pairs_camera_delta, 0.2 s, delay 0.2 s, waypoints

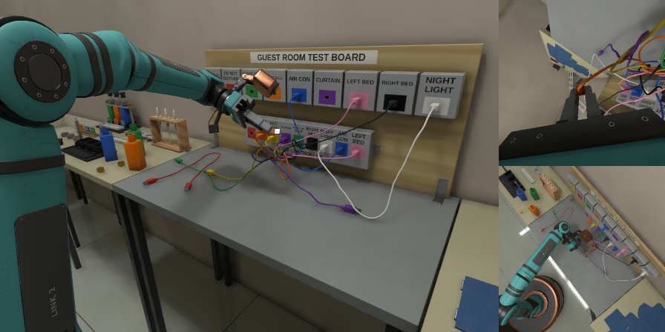R 48 -97 811, 76 57 -31, 18 28 94, 14. Camera 446, -5 -92 -39

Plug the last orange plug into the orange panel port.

position x=-41 y=-44 z=+57 rotation rx=-19.0 ry=-19.6 rz=-7.9 grip=-14
